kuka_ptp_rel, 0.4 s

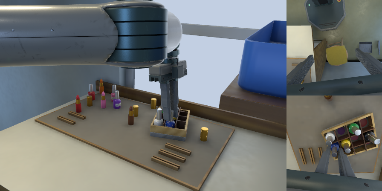R joints 98 69 -103 83 -93 91 -54, 572 -617 84, -7 -14 -99, 93 -37 -1, 23. L joints 116 26 -73 128 -55 96 -72, 355 72 325, 0 0 -100, 0 100 0, 128. Torso joints 615. Base. Camera -109 -792 419, 87 34 -36, 38 -92 3

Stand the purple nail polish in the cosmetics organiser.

R: PTP_REL {A1 2.68, A2 0.16, A3 1.32, A4 0.45, A5 0.21, A6 3.46, A7 -0.09}
L: PTP_REL {A1 0.00, A2 0.03, A3 0.01, A4 0.05, A5 0.00, A6 -0.02, A7 0.02}
